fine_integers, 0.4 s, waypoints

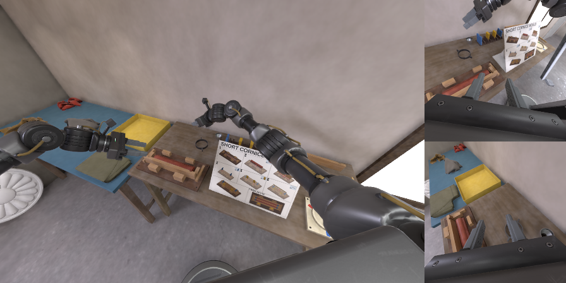R 816 -88 275, 65 44 -62, 57 -82 1, 46. L 596 174 332, 14 -80 -58, -98 -18 0, 46. Base. Camera 131 -17 773, 70 -16 -69, -23 -97 0
81566,-8777,27524,-25041,-7812,-12093,4614,59579,17354,33187,18130,-15148,9377,4646,0,0,0

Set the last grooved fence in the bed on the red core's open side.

81435,-8942,27582,-25018,-7800,-12112,4614,59582,17268,33228,18139,-15154,9375,4647,4301,-490,-2354
